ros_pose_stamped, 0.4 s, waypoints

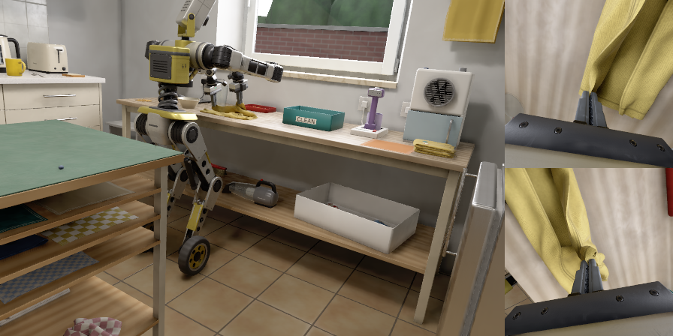R 438 -73 870, 27 1 -96, 95 -14 27, 3. L 464 134 827, 25 0 -97, -97 -1 -25, 3. Base. Camera -1413 -1326 1121, 82 50 -28, 54 -84 8
right_pose: {position: {x: 0.4377, y: -0.0731, z: 0.8699}, orientation: {x: 0.747, y: 0.651, z: 0.106, w: 0.087}}
right_gripper: {position: 0.0028}
left_pose: {position: {x: 0.4643, y: 0.1343, z: 0.8274}, orientation: {x: -0.706, y: 0.697, z: -0.091, w: 0.089}}
left_gripper: {position: 0.0026}
base: {forward: 0.0000, left: 0.0000, turn_left: 0.000}

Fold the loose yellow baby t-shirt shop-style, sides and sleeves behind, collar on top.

right_pose: {position: {x: 0.4174, y: -0.0737, z: 0.8483}, orientation: {x: 0.815, y: 0.559, z: 0.124, w: 0.094}}
right_gripper: {position: 0.0008}
left_pose: {position: {x: 0.4537, y: 0.1348, z: 0.8171}, orientation: {x: -0.703, y: 0.695, z: -0.108, w: 0.107}}
left_gripper: {position: 0.0000}
base: {forward: -0.0002, left: 0.0000, turn_left: 0.000}
